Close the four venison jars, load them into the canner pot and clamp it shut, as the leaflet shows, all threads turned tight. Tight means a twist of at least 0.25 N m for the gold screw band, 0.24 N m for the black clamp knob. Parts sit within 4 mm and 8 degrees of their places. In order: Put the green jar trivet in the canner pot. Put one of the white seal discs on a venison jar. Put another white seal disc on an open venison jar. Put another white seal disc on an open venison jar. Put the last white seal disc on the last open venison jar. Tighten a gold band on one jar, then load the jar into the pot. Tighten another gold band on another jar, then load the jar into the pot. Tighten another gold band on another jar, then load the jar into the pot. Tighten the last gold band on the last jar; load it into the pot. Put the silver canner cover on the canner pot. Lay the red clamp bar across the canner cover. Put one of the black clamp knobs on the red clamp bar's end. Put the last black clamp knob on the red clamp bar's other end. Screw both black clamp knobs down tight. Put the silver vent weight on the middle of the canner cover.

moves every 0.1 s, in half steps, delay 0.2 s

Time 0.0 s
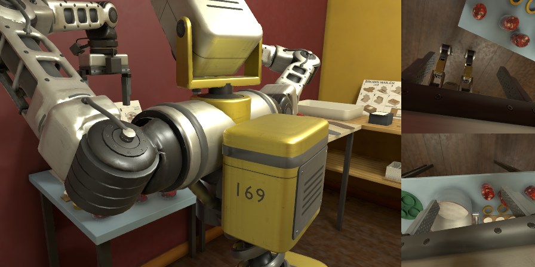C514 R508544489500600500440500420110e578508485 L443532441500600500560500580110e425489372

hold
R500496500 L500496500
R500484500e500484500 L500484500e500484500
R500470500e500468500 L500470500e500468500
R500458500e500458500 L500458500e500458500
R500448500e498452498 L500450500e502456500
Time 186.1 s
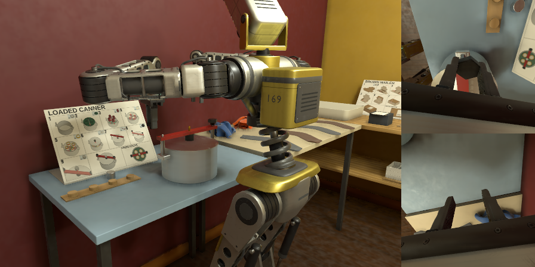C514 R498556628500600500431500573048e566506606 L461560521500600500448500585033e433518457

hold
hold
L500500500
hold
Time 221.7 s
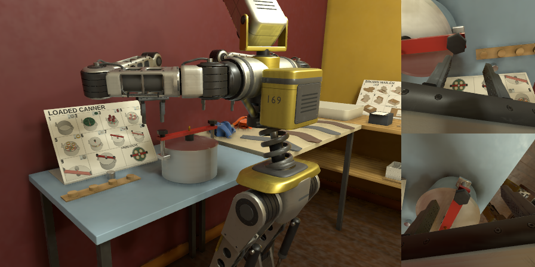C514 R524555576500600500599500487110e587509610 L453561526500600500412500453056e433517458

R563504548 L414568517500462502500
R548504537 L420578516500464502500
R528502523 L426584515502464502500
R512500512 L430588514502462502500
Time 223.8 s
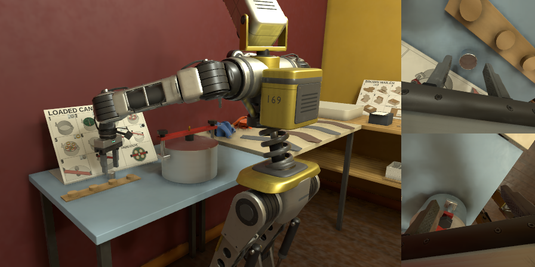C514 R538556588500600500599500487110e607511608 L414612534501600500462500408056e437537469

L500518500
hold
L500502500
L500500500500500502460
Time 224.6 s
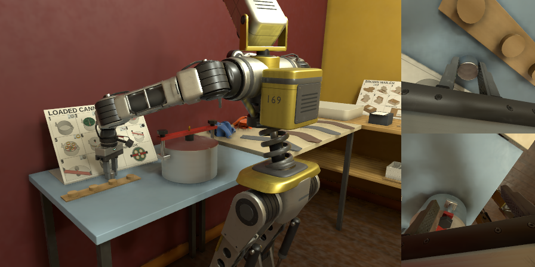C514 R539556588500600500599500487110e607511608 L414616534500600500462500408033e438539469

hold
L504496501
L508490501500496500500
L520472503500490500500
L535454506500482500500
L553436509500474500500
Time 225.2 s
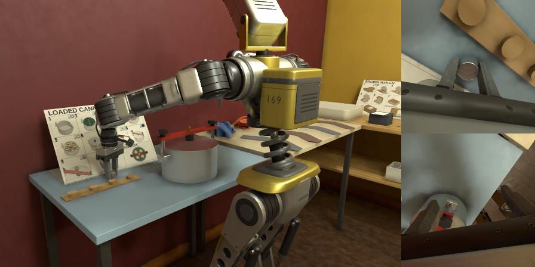C514 R538556588500600500599500487110e607511608 L416613534500600500465500406033e437538468

L565424514500470500500e491466484
L569418512500468500500
L573414511500466498500
L573414511500466498500
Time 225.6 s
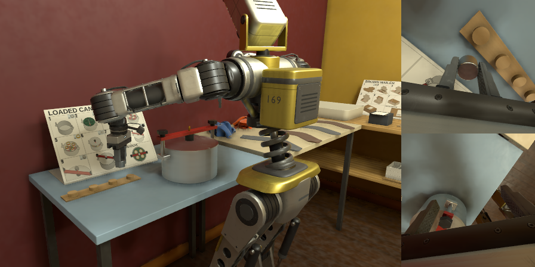C514 R538556588500600500599500487110e607511608 L427600536499600500483500401033e435532465

L573414513498466498500
L576418516498466498500
L581422514498464500500
L587430515500464500500
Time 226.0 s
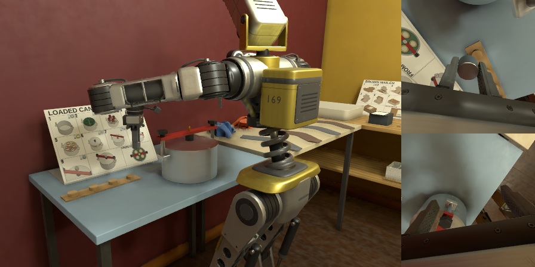C514 R538556588500600500599500487110e607511608 L445579539500600500513500401033e434527468

L591440516500466500500
L596452517500466498500e509480552
L602460518500466498500e515478564
L603462516498466500500e519478566
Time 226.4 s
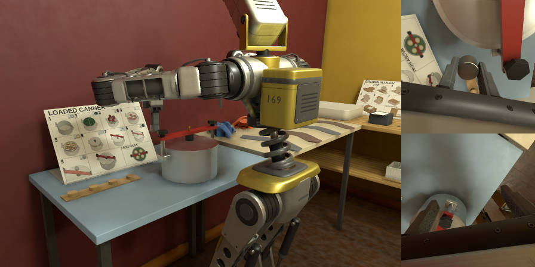C514 R538556588500600500599500487110e607511608 L463567542499600500535501406033e436522478

L599464516498468500500e521460567
L581470514500472498500e523458555
L561478511500478498500
L537486507500488498500
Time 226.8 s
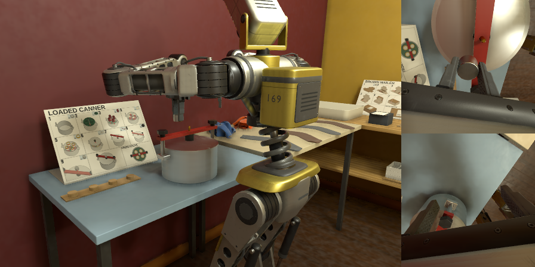C514 R539556587500600500599500487110e607511608 L485559546499600500557500418033e440515492

L518494503500494500500
L506496501
hold
hold
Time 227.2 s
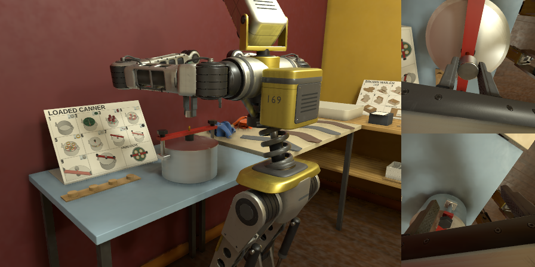C514 R538556588500600500599500487110e607511608 L492556547500600500564500423033e442514496

hold
L498504500
L498512500
L496524497
L497534495
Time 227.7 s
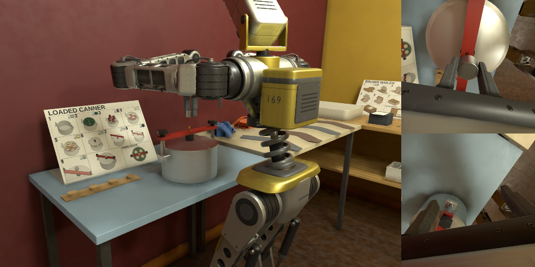C514 R538556588500600500599500487110e607511608 L492557547500600500564500423033e442514495

L496534497
L496528497
L498522500
L500520500
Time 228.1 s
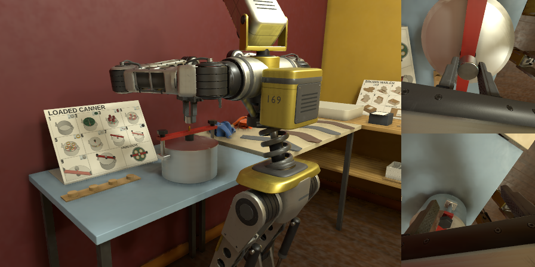C514 R538556588500600500599500487110e607511608 L491564546500600500564500423033e442518494

L500522500
L500520500
L500512500
L500506500
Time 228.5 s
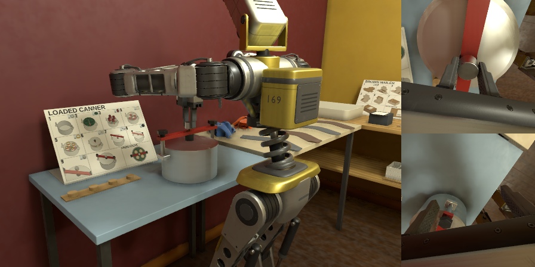C514 R538556588500600500599500487110e607511608 L491569546500600500564500423033e442521494

hold
hold
hold
L502500500500500500521
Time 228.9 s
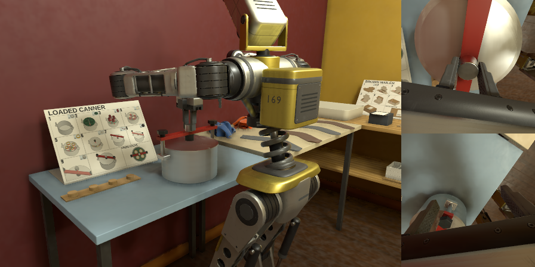C514 R538556588500600500599500487110e607511608 L491571546500600500564500423033e442522494

hold
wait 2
L498498500
L500494500
L498482498500502500500
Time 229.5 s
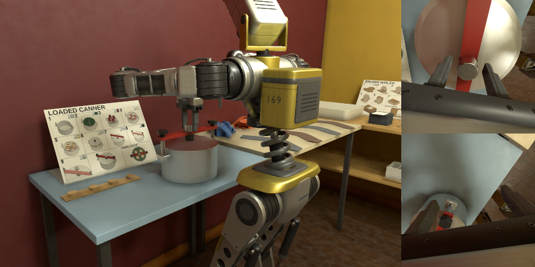C514 R538556588500600500599500487110e607511608 L491571546500600500564500423054e442521494

L497466493500506500500
L491454482500518500540
L484448465500536500540
L475448449500554500540
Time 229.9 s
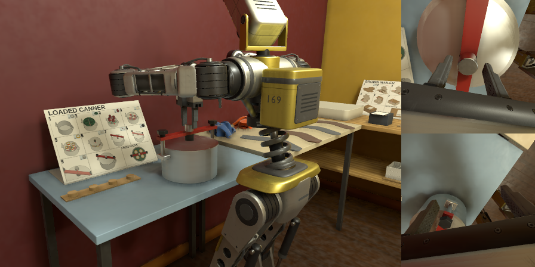C514 R538556588500600500599500487110e607511608 L490565545500600500561500421054e441518492

L467454435500568500520
L464460427500576500500e476466419
L465464425500580500500e480460409
L467468433498572500500
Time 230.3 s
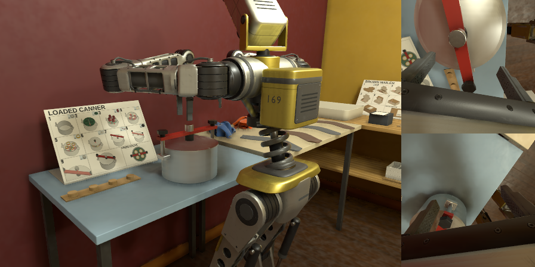C514 R538556588500600500599500487110e607511608 L483553531500600501514501401110e435512478

L473474446498558500500
L482482464500540500500
L489492480500520500500
L495496491498508500500
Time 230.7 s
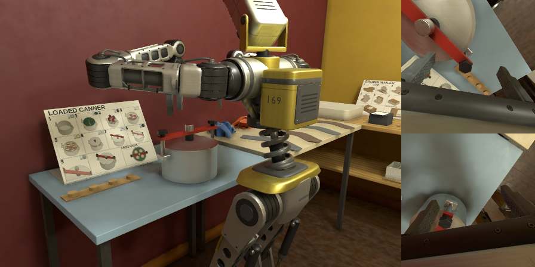C514 R538556588500600500599500487110e607511608 L478548519500600501472501404110e433510463

hold
hold
hold
hold
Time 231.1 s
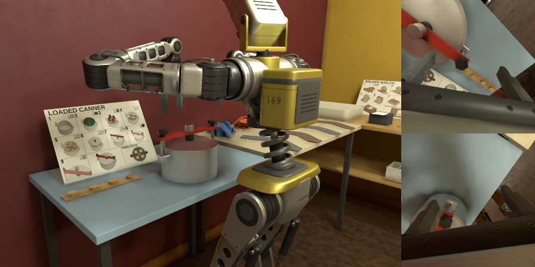C514 R538556588500600500599500487110e607511608 L477547517501600500466500406110e433510462

hold
hold
hold
hold
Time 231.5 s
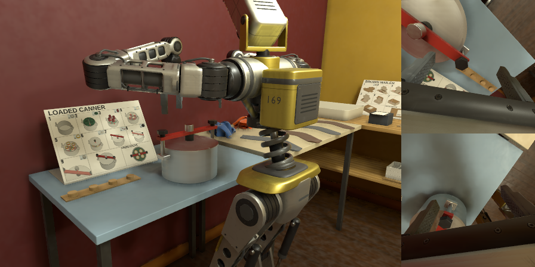C514 R538556588500600500599500487110e607511608 L477547517500600500466500406110e433510462

hold
hold
hold
hold
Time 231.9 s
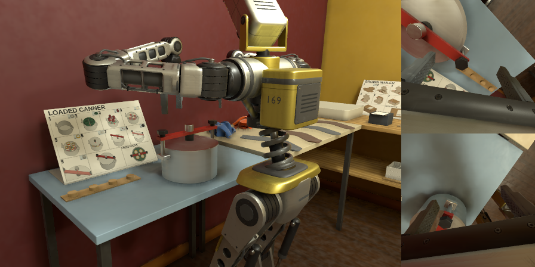C514 R538556588500600500599500487110e607511608 L477547517500600500466500406110e433510462

done
